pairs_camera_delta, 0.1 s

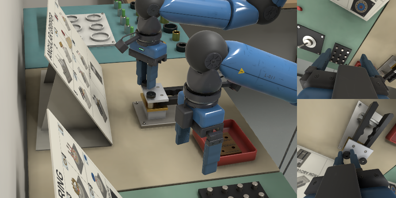R -5 -48 1370, -4 85 52, 75 37 -54, 24. L 94 106 992, -4 85 53, -45 -49 75, 94. Base. Camera 770, 4 -85 -52

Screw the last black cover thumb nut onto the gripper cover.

R: position x=+0 y=+1 z=+1 rotation rx=-0.7 ry=+17.4 rz=+10.7 grip=+15 | L: position x=-1 y=+0 z=+0 | base forward=+0 left=+0 turn_left=+0.0
